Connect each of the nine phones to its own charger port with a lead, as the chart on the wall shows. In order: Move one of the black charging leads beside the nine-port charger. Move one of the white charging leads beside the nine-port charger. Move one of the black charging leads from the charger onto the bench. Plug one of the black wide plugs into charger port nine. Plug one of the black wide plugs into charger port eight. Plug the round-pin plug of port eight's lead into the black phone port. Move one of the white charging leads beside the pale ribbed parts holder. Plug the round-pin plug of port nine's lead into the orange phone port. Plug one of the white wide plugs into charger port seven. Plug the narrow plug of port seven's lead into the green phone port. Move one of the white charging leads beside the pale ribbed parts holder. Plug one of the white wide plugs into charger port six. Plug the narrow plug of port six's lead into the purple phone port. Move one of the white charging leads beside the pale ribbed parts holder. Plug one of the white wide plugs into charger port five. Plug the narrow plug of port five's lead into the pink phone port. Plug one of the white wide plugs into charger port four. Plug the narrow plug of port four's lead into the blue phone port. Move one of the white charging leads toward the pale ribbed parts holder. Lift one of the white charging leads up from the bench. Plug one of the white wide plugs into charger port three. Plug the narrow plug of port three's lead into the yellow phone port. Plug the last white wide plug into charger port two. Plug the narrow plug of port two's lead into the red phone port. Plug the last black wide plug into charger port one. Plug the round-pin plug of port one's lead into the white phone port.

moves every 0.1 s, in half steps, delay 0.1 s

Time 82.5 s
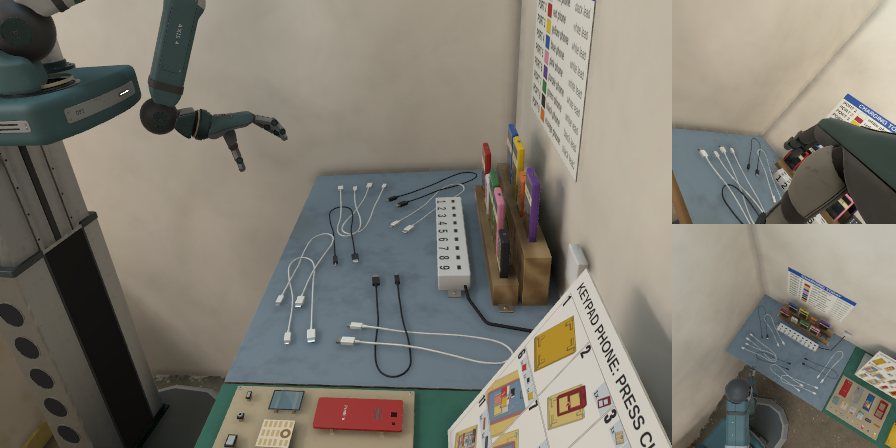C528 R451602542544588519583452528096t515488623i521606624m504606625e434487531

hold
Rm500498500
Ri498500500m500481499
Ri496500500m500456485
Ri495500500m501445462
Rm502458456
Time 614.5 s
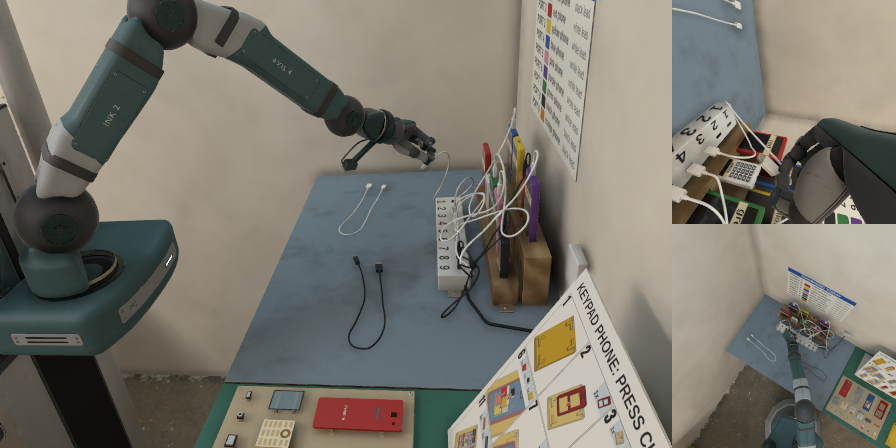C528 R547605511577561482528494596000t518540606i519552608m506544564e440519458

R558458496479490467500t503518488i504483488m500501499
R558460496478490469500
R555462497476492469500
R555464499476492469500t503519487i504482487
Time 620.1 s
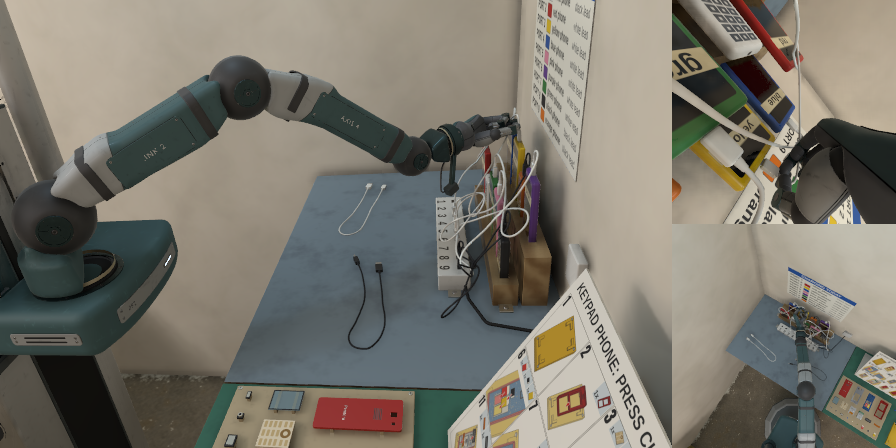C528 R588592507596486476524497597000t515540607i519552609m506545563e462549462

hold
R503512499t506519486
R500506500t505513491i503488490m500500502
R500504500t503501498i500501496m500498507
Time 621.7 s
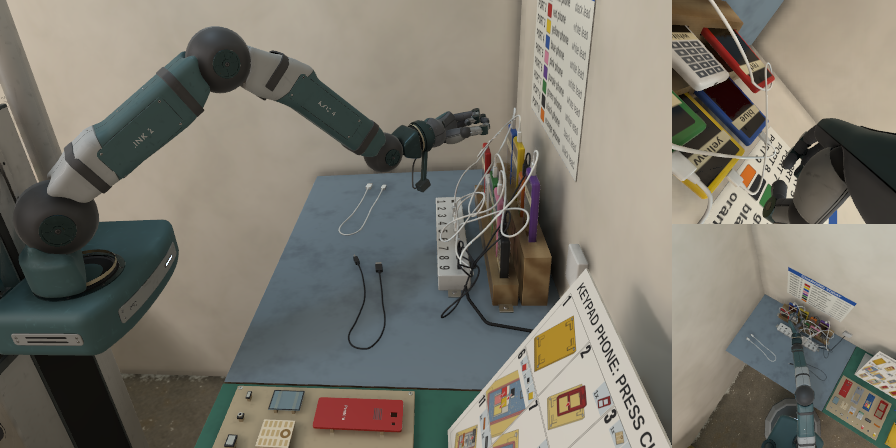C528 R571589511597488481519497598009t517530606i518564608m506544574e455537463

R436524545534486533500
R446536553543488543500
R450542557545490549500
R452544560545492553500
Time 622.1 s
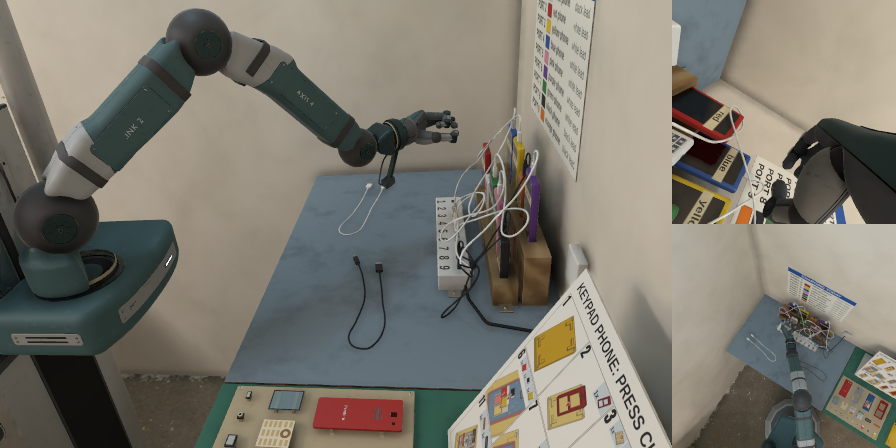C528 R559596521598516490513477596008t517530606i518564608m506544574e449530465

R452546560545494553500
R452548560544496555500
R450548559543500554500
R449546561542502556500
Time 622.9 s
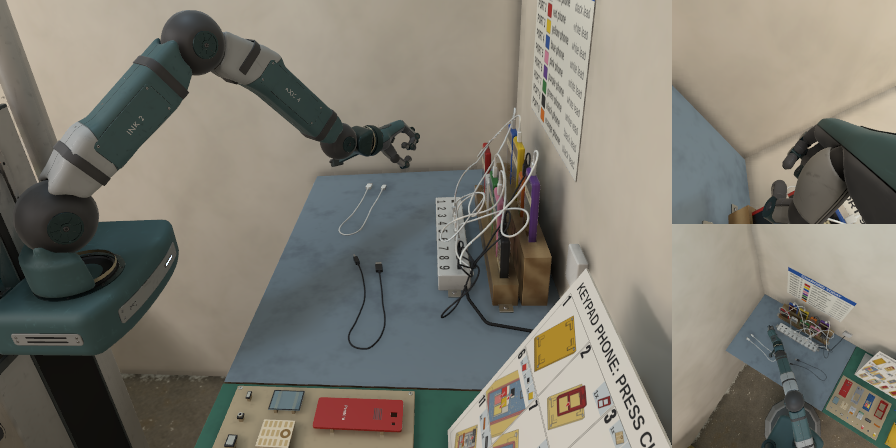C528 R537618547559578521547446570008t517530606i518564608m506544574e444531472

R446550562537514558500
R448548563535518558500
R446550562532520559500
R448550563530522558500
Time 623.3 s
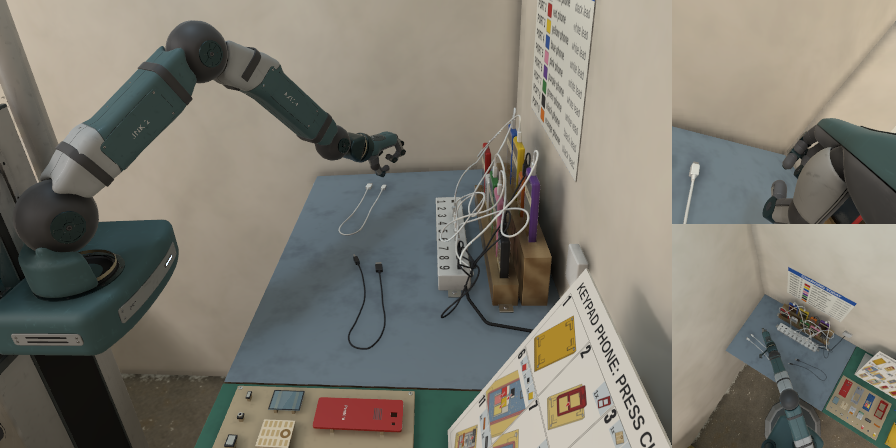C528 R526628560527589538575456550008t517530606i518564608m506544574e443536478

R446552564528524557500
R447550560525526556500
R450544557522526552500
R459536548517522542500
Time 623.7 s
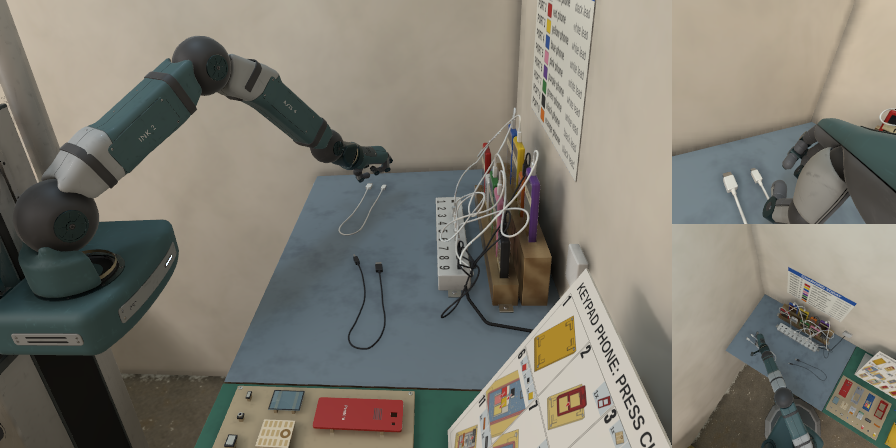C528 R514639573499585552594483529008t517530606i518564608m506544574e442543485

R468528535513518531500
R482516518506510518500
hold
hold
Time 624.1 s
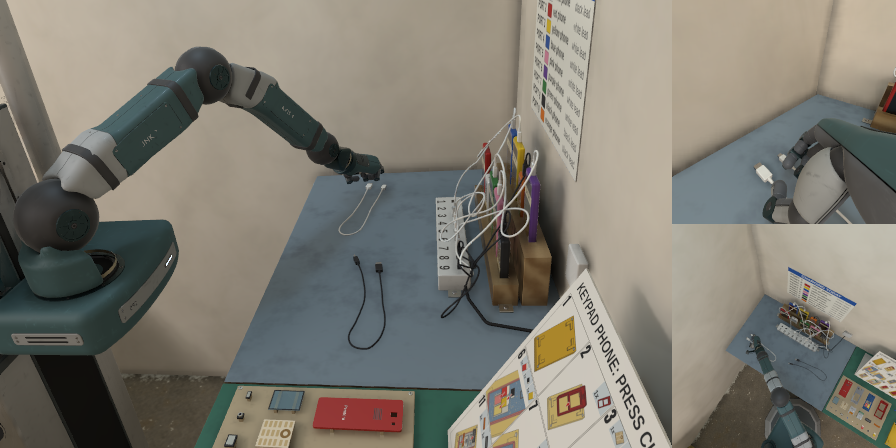C528 R508644580489580559598500518008t517530606i518564608m506544574e441548490

R500500500500500500500
R501502503t500497500i500503500
R506510518
R512518533500498500500t500497500
R516526541
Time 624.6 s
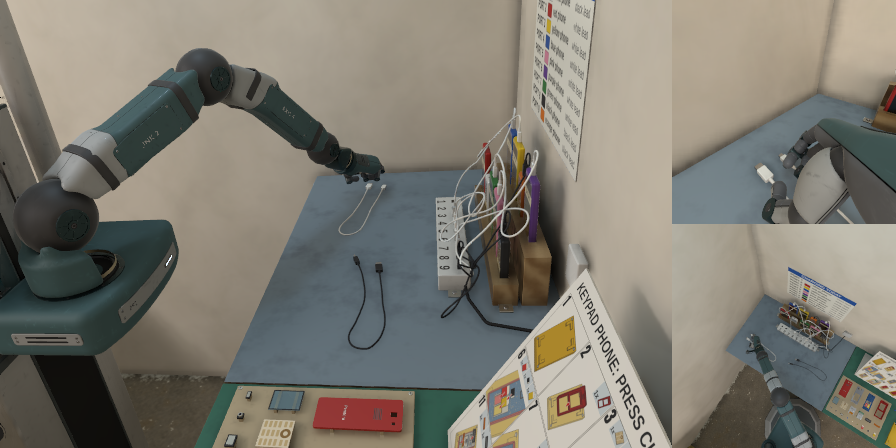C528 R508644581489580559598501518011t517528606i518566608m506544574e441549490

R514528538501498498500
R511524526
R505522513
R503520503
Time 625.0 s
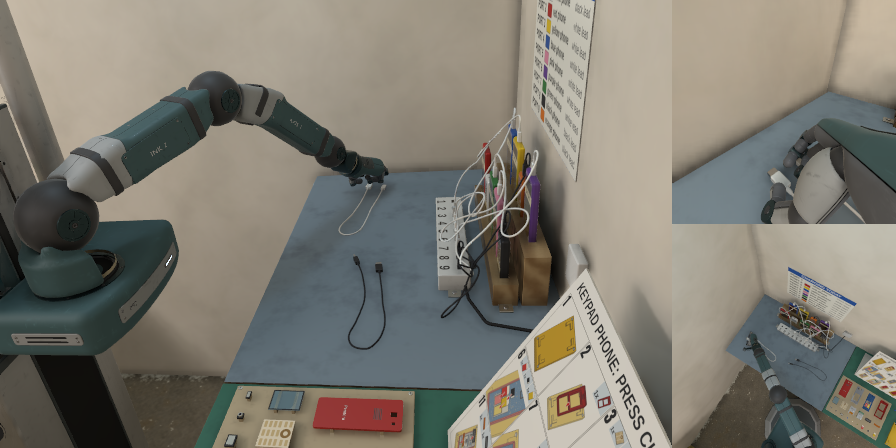C528 R511650589488580559598500519013t517527606i518567608m506544574e443560494

R501522498
R503512499
R501506498500500500500
R500504500
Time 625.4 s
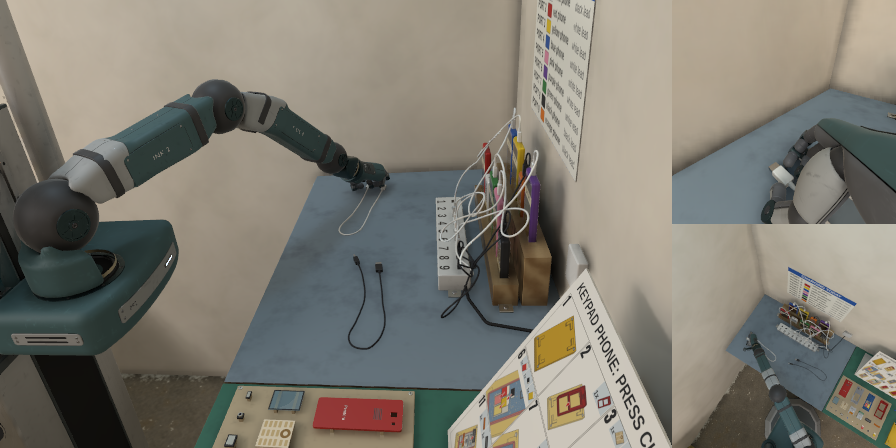C528 R512653589488580559598500519013t517527606i518567608m506544574e443563495

hold
Rt500505500i500495500
hold
Ri500495500
Ri500495500
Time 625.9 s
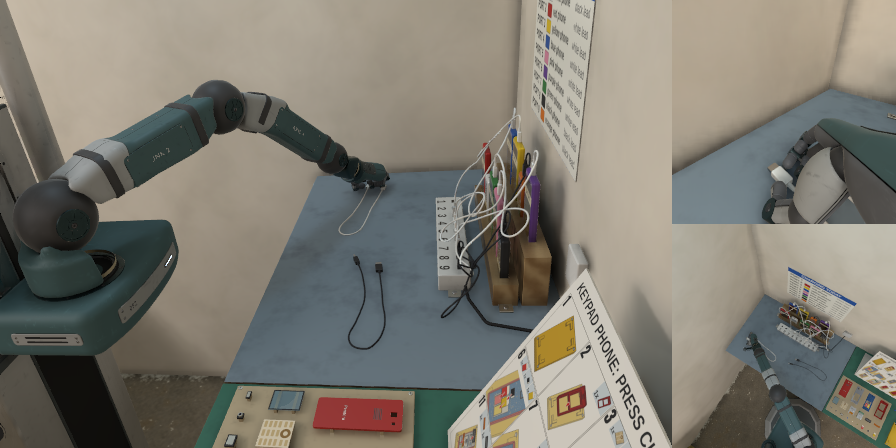C528 R512653589489580559598500520008t517530606i518564608m506544574e443563494

Rt500501500i500495500
Rt500502500i500495500
Rt500500499i500498499
Rt501504497i501496496m500500497
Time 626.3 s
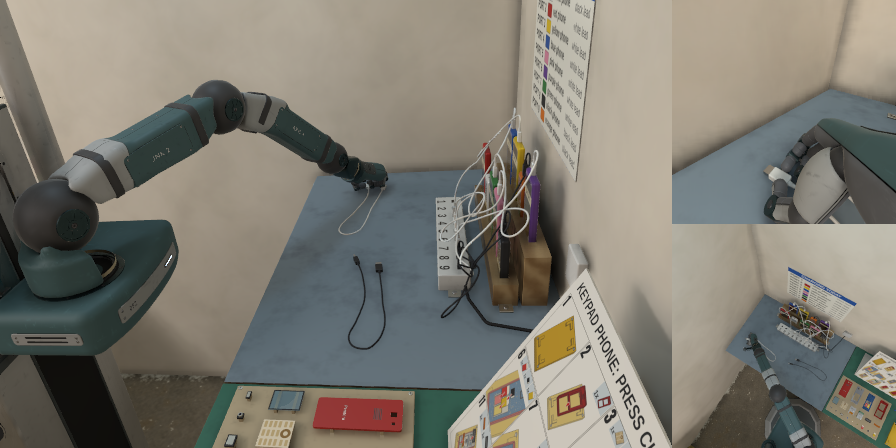C528 R512653589489580559598500520004t517532607i518559608m506544574e443563494

Rt501506496i502493495
R497496501i501494497m500500497
R497488501t500508497i501492497m500500497
R497478501t501506497i501493497m500500497
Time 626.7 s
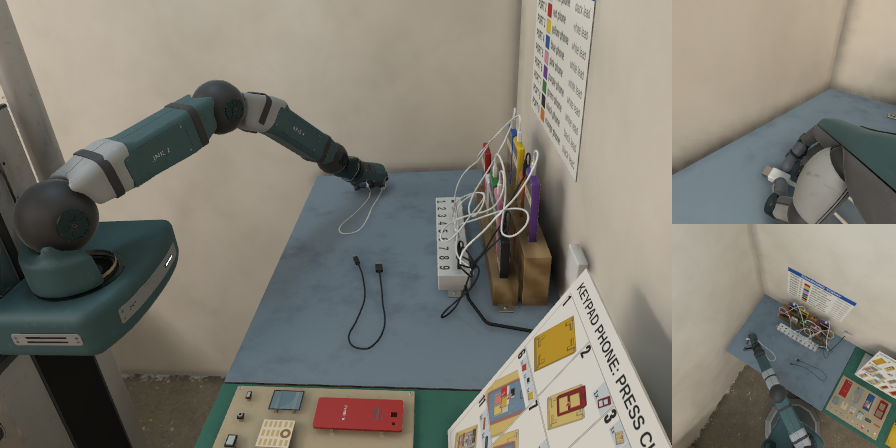C528 R512653589488580559598500519003t518533606i519559607m506544571e443563494

R498470499t500503498i501495498m500500497
R500462500i501496498m500500497
R500460500t500503498m500500497
R500470500m500500497
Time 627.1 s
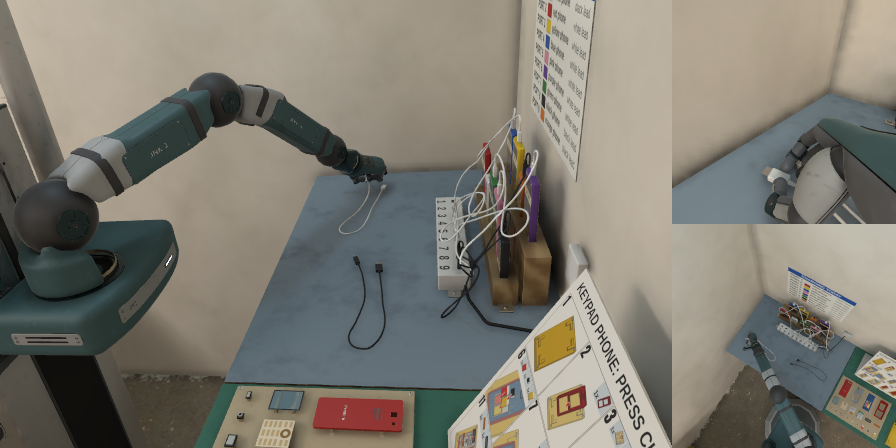C528 R512648589488580559598500519003t518533606i518559608m506544567e443559494

hold
hold
Rm500501499
R501496498i500495498
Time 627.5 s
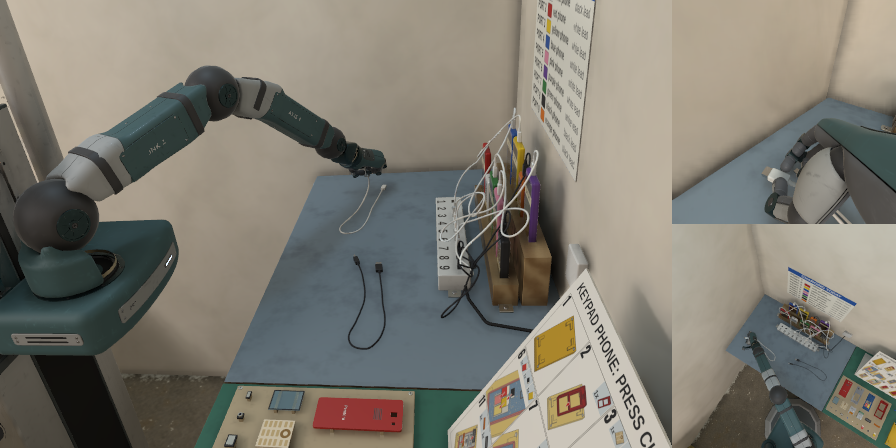C528 R512644589488580559598500519003t518533606i519559608m506544565e442556493

R506484492496496494500t500506497i501492496
R511474483491492490500t501507496
R518476471485486483500t501509496i502490495m500500499
R525484465483482478500
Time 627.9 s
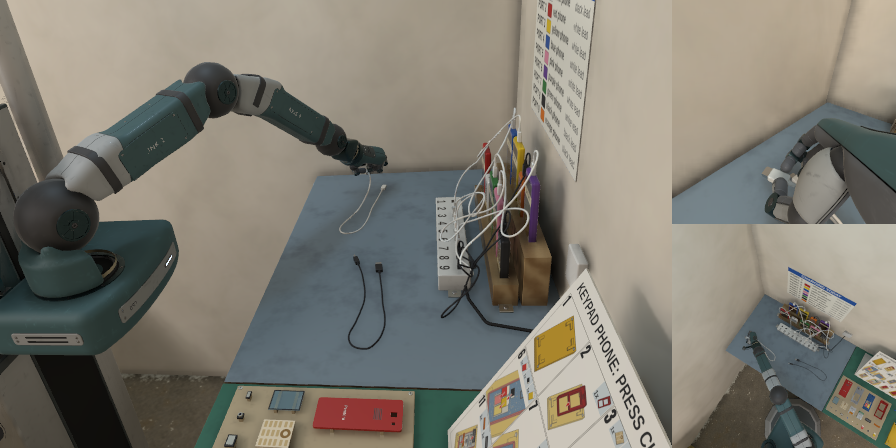C528 R513641587489582556597497522004t518533606i518559608m506545564e442554492

R529490460480480475500
R529490460480480475500
R527488461480480475500
R525490460478480476500
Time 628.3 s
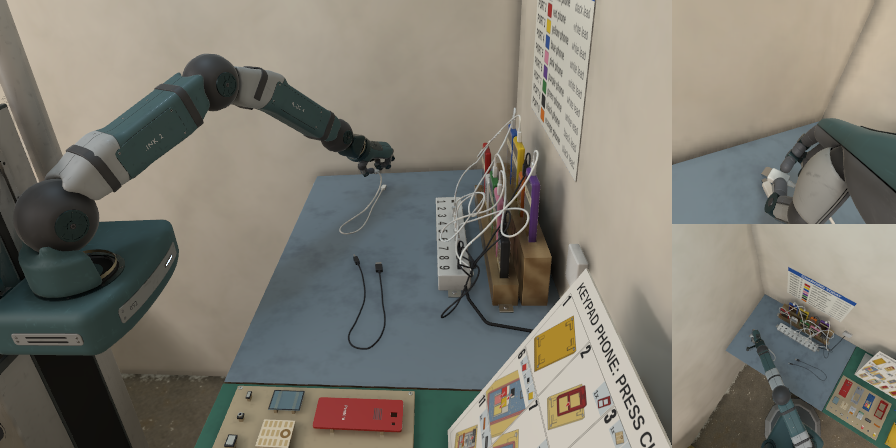C528 R519639579498590544592485536004t518533607i518559608m506545563e444550489

R528490459478480476500
R527490461478480476500
R525492460478480476500
R526490463478480476500
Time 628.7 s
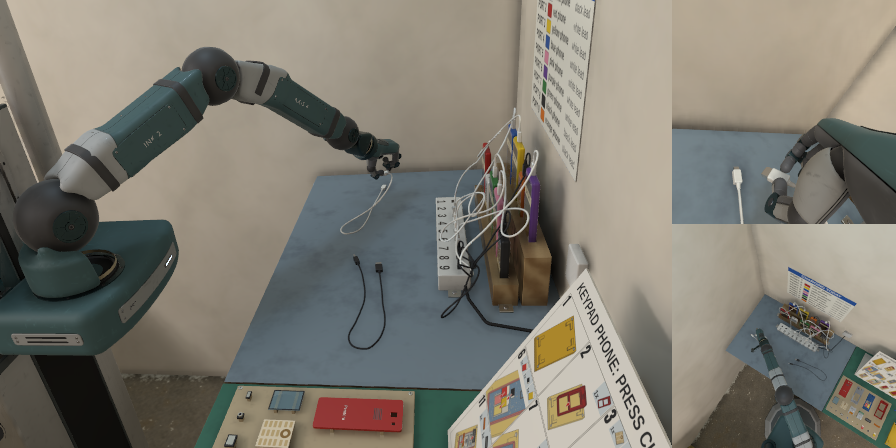C528 R524637571509595530582476552004t518533607i518558608m506545563e445547485

R524490462478480476500
R524492462478480476500
R524492462477482477500
R523490464477482477500
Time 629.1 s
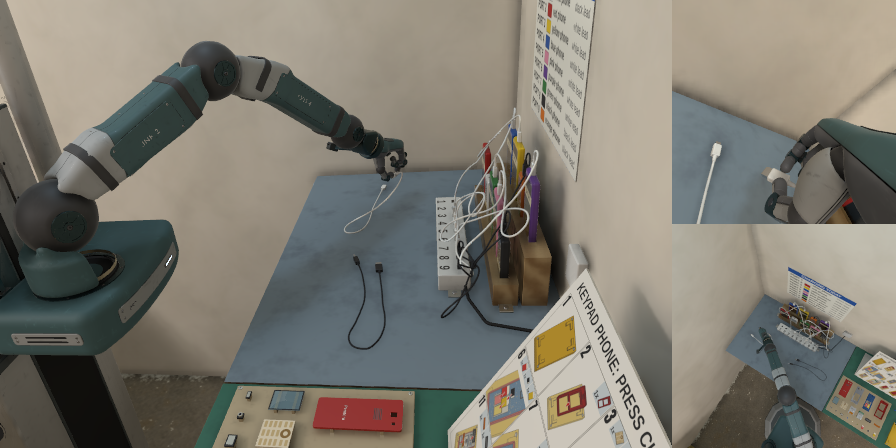C528 R530635563522596517569472567004t518533607i518558608m506545563e446544482

R523490464477480477500
R523492464475480477500
R522494463475480477500
R522494463477482477500
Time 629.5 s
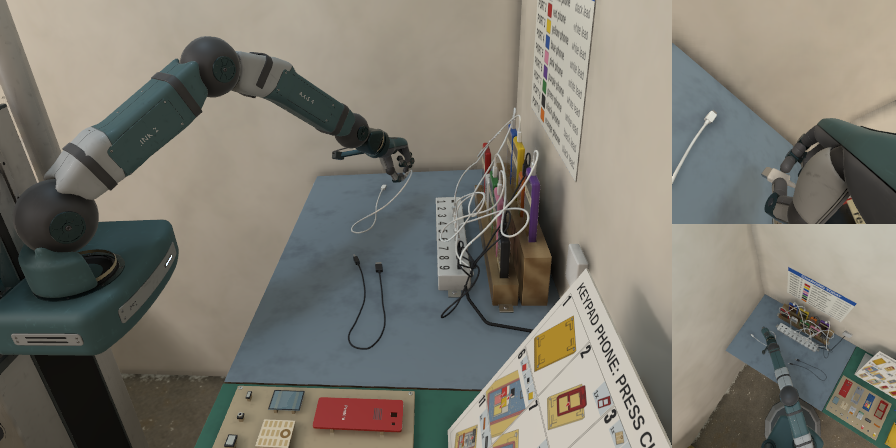C528 R535634555536593505554475580004t518533607i518558608m506545563e447542480

R522494463477482477500
R522494463475482477500
R522496463474482479500
R522494463474482479500
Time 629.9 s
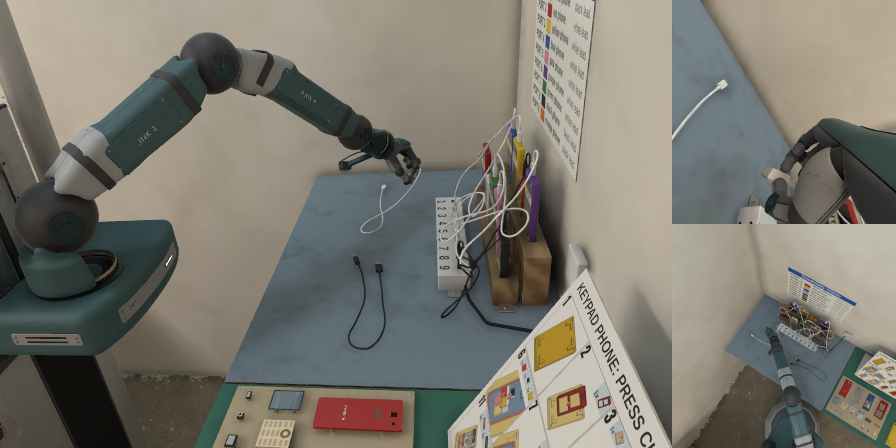C528 R540632547551586495539482590004t518533607i518558608m506545563e448540477

R522494463474482479500
R520496463474482479500
R520498463474482479500
R520498463474482479500
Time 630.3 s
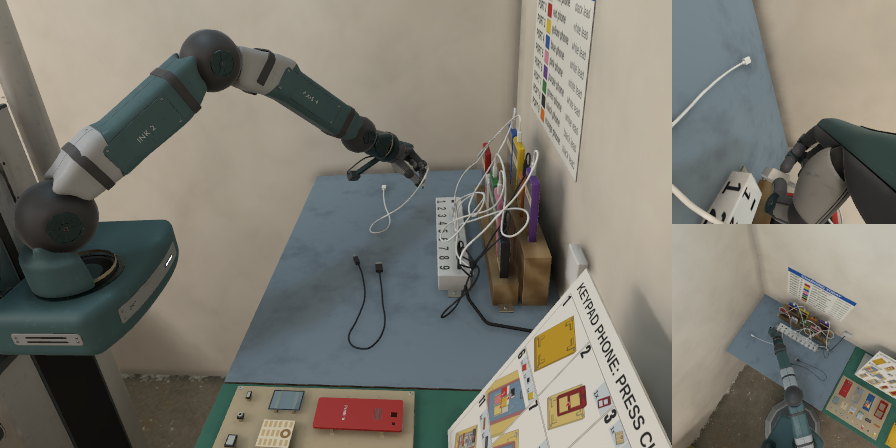C528 R545631540565575488524494597004t518533607i518558608m506545563e449539475

R522498462472482478500
R524500462473484480500
R531506467478488485500
R538514475486494488500
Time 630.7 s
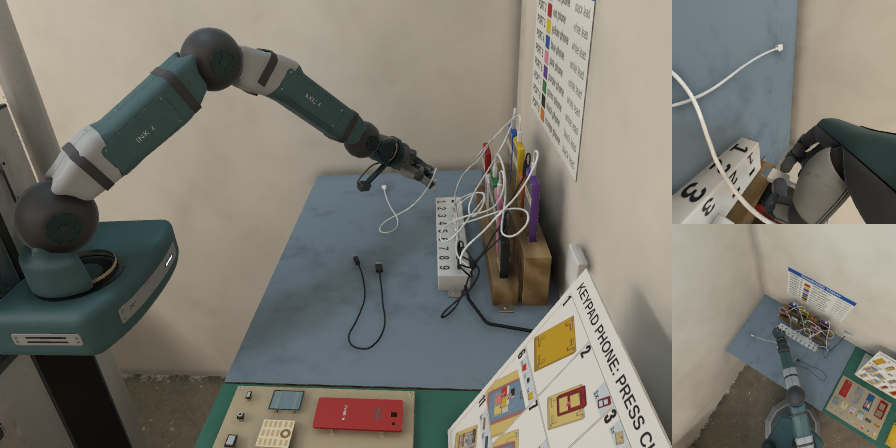C528 R550630532577562484512510599004t518533607i518558608m506545563e450538472

R538522481492498492500
R532524490497502497500
R519526495
R510524497
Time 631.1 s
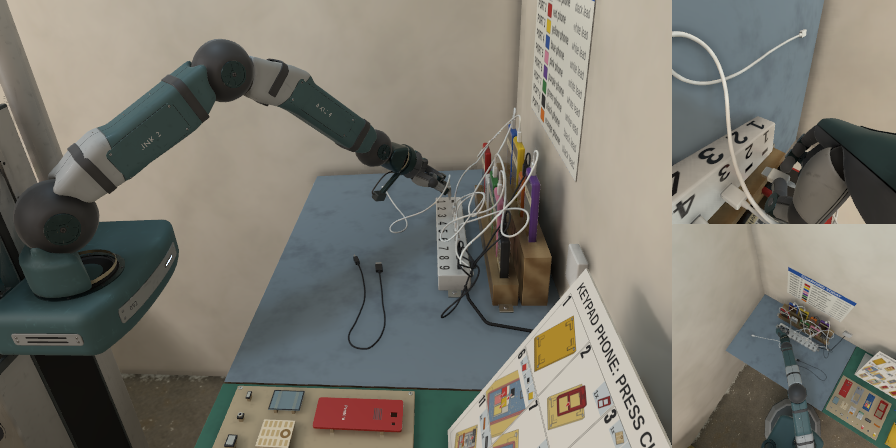C528 R557634528581556482510516598004t518533607i518558608m506545563e454544472

R503516499
hold
R500500500
hold
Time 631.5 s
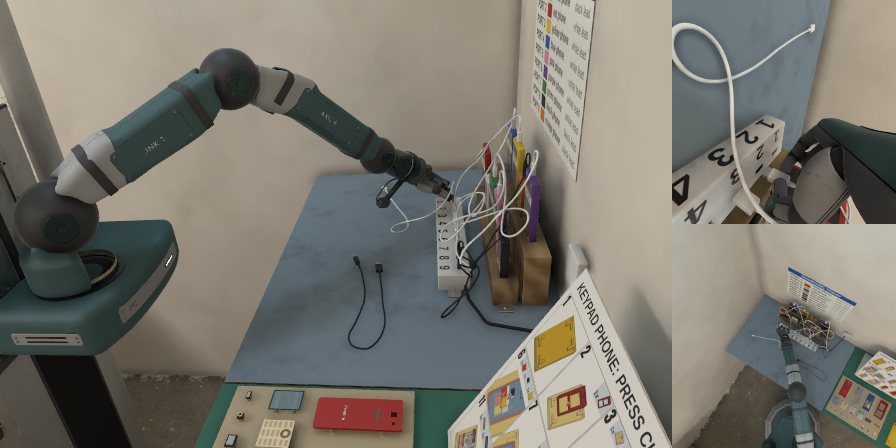C528 R558637528581556482511516598004t518533607i518558608m506545563e455547472

hold
R500502500502500496500
R500506500501498492500
R501510498
R501510498
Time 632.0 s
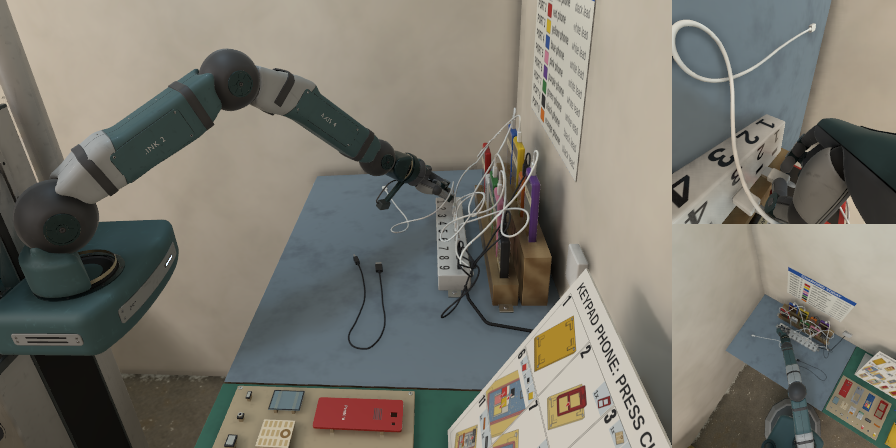C528 R558638528582554483511515598004t518533607i518558608m506545563e456547472

R501508498
R500508500
R500506500
Rt501510494i502489494
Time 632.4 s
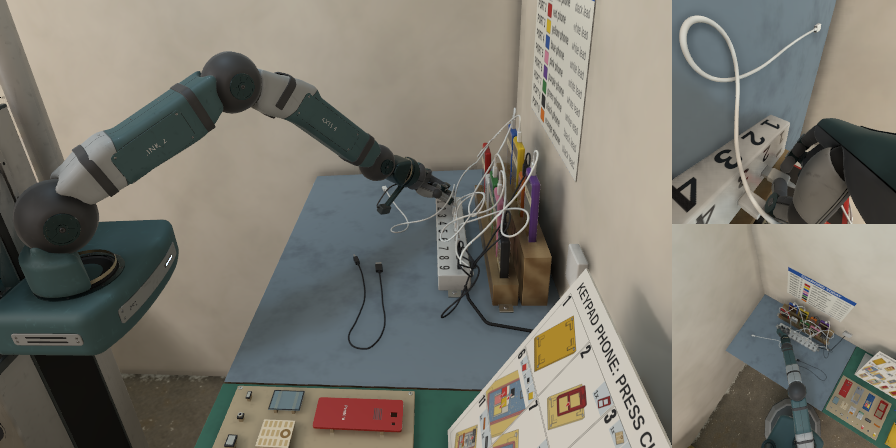C528 R559639528583553483511515598004t518533607i518558608m506545563e456548473

Rt501512493i502488493
Rt502514492i503486492
Rt502517490i503483490
R500506500t502519489i504482489
R501510498t502520488i504481488
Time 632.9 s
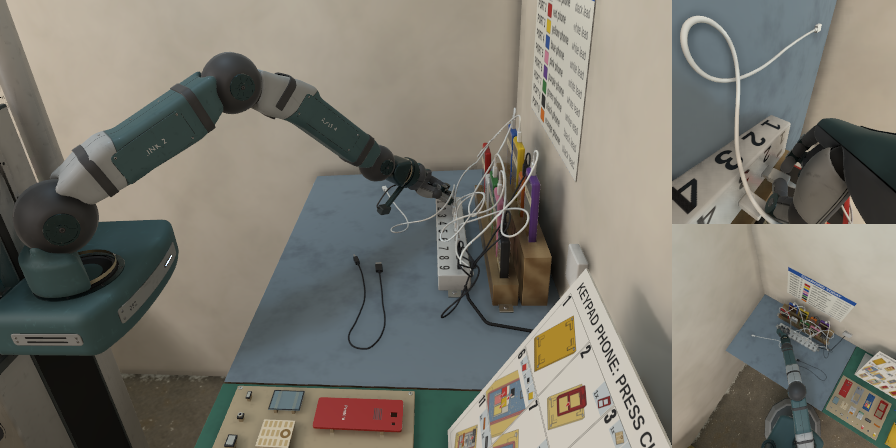C528 R559639528583553483511515598003t517533607i518558608m506545563e456549473

R499512497
R500514496t503520488
R500516496
R500518496
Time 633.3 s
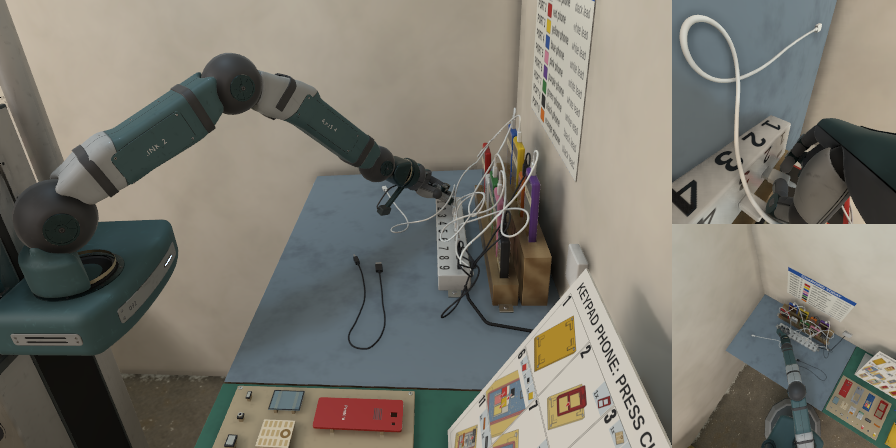C528 R559640528583553483511515598003t517533607i518558609m506545563e456549473

hold
hold
hold
hold
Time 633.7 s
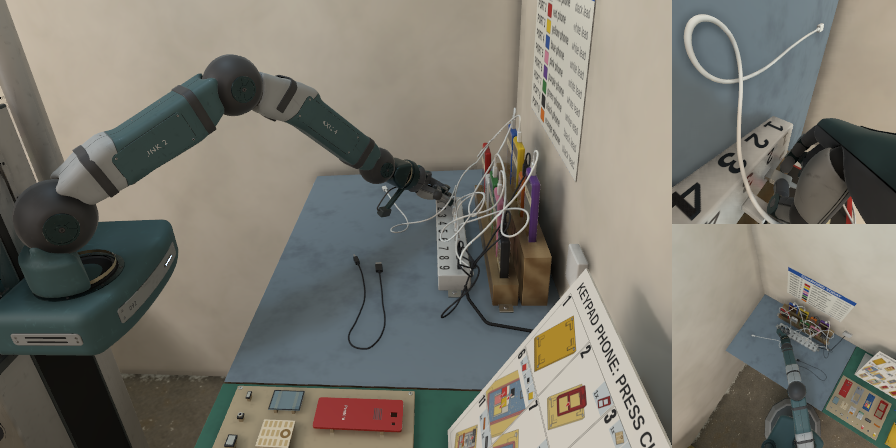C528 R559641528583553483511515598003t516534607i518559609m506545563e457550473

hold
hold
hold
hold
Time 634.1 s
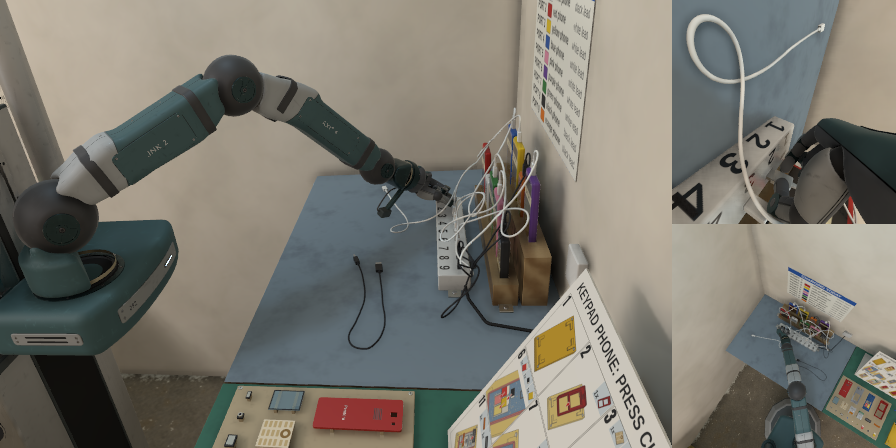C528 R559641528583553483511515598002t516534606i518559609m506545563e457550473

hold
Ri504480486
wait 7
R500506496
R499508493
hold
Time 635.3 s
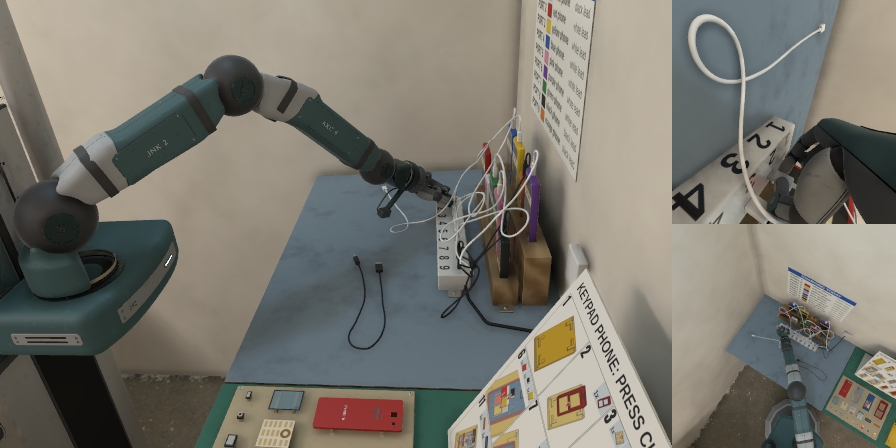C528 R559641528583553483511515598002t517535606i518558609m506545563e457550473

R499510493
hold
R499512493499502502500
hold
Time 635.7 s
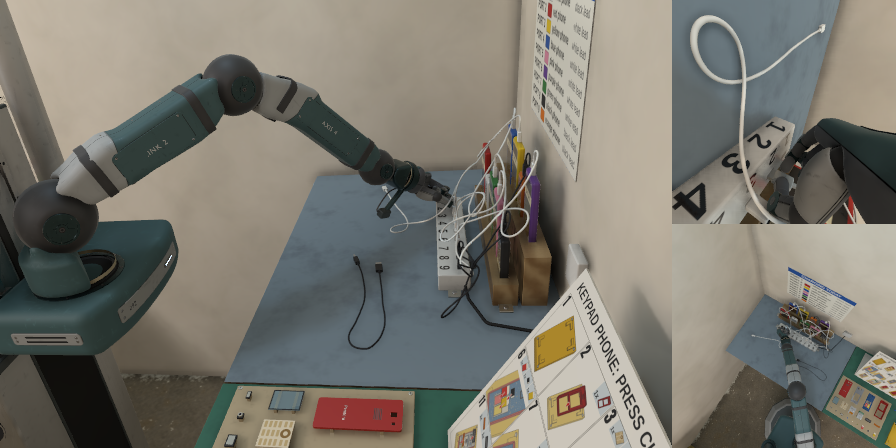C528 R558641528583553483511515598002t517535606i518559609m506545563e457550473

hold
R499508497499500502500
R497504501t503513492i503485490m500500502
R499502502t502503499i501496496m500499507
Rt501496500i499504498m500500508
